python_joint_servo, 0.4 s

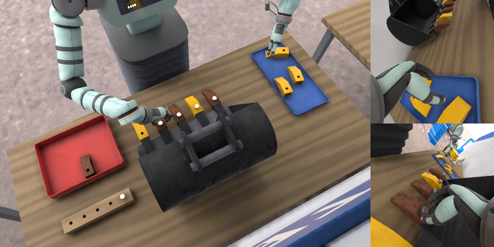R joints 27 28 -23 100 101 -105 -18, 408 -118 107, 0 0 -100, 0 100 0, 32, tips 13 17 105, 20 62 106, 6 61 105. L joints -8 100 -34 104 -38 28 88, 301 462 97, 0 0 -100, -72 69 0, 52, tips 13 -7 105, 18 -72 106, 4 -71 106. Torso joints 343. Base. Camera 895 -206 1051, -41 16 -90, 44 90 -4
right.servo_j([0.477, 0.491, -0.396, 1.743, 1.756, -1.835, -0.314])
right.gripper.move(0.032)
right.move_thumb(0.013, 0.017, 0.105)
right.move_index(0.020, 0.062, 0.106)
right.move_middle(0.006, 0.061, 0.105)
left.servo_j([-0.147, 1.750, -0.593, 1.816, -0.659, 0.483, 1.527])
left.gripper.move(0.052)
left.move_thumb(0.013, -0.007, 0.105)
left.move_index(0.018, -0.072, 0.106)
left.move_middle(0.004, -0.071, 0.106)
torso.move(0.343)
base.move(0.000, 0.000, 0.000)

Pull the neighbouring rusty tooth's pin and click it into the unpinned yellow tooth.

right.move_thumb(0.013, 0.017, 0.104)
right.move_index(0.020, 0.062, 0.105)
left.servo_j([-0.328, 1.748, -0.488, 1.684, -0.389, 0.424, 1.450])
left.gripper.move(0.053)
left.move_middle(0.004, -0.072, 0.106)
